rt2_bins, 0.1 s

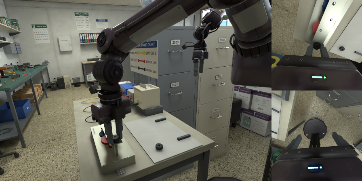R 301 -61 215, 0 0 -100, 0 -100 0, 110. L 401 547 103, 0 0 -100, -23 -97 0, 24. Base. Camera 95 846 372, 56 -78 -27, -82 -57 -5

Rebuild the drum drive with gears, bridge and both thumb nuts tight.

0 128 128 128 128 128 128 0 128 128 127 128 128 84 254 128 128 128
